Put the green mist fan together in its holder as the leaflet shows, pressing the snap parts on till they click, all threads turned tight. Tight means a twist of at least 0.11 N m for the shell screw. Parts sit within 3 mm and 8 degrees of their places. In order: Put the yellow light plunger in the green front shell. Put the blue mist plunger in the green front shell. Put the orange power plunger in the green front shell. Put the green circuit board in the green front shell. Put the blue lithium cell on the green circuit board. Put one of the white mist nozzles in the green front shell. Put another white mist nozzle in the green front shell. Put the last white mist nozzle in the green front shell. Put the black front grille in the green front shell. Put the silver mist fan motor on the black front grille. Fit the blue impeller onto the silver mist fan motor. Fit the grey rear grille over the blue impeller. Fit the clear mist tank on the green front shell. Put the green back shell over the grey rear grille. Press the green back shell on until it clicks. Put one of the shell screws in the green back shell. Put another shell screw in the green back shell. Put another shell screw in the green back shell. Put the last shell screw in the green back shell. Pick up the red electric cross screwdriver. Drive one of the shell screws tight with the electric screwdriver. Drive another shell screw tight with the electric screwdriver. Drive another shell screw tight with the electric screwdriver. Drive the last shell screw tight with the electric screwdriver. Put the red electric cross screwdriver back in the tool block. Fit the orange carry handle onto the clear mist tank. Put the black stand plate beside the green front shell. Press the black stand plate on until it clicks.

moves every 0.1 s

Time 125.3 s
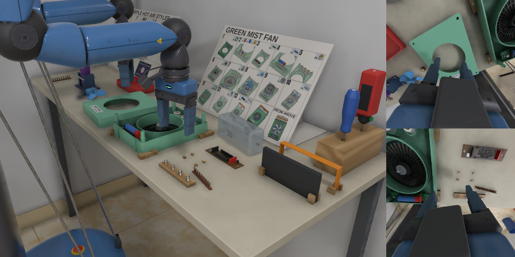C525 R491595450500600500579500439074e426527406 L448588525500600500494500400050e371525504

R505508488
R502504495
hold
R500499500500500500500
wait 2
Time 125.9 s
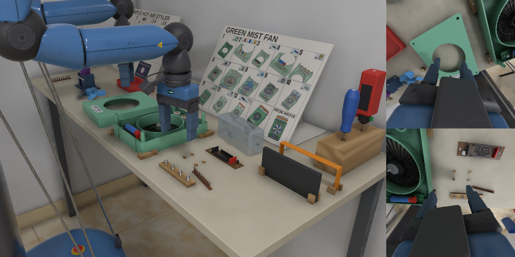C525 R492597448500600499579500439074e425527406 L448588525500600500494500400050e371525504

hold
B501496500
B504484501
B508469501
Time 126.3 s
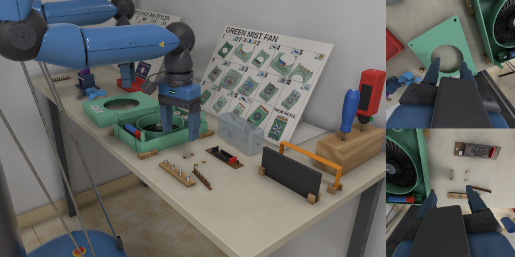C525 R494596446501600499579499439074e427527404 L450588522501600500495500400050e372525502

L503499497500500501500 B511458501
B512454502
L503499496 B510459502
B507472501
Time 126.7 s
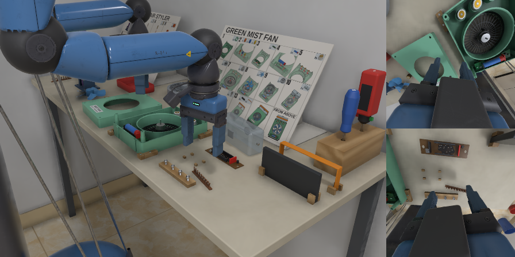C525 R508597428499600500580501439074e439527389 L463588505499600500495500400050e384525486

B503489500
hold
hold
hold
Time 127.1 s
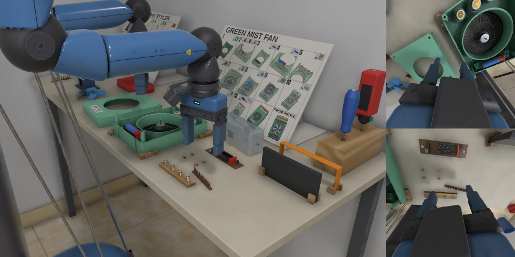C525 R506596430500600499580499439074e441527386 L462588507500600499495499400050e386525484

hold
hold
hold
hold
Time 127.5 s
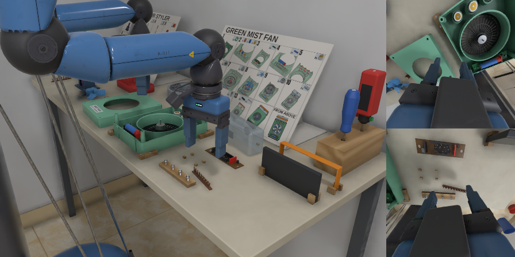C525 R508597428500600500579500439074e441527386 L464588505500600500495500400050e386525484

R498499503
hold
L499500503 B500500500
R501500498 L497501512500499500500
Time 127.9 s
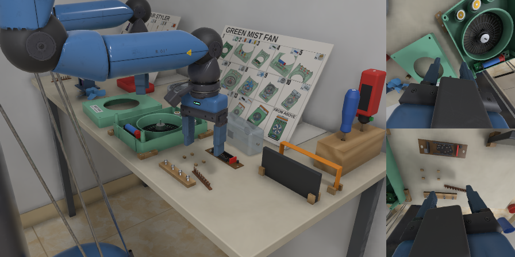C525 R507597429500600499580499439074e441527386 L462588507500600499495499400050e386525484

L494502525500498500500
L489503539500497500500
L485504549501496500500
L482506552501496500500
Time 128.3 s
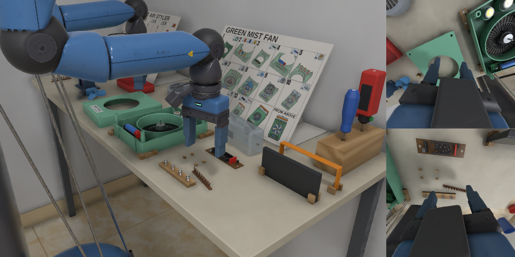C525 R508597428500600500579500439074e441527386 L457590525500600499500499400050e390526480

L479507551501496500500
L476506548501496501500
L471507544501496501500
L465508539501496500500
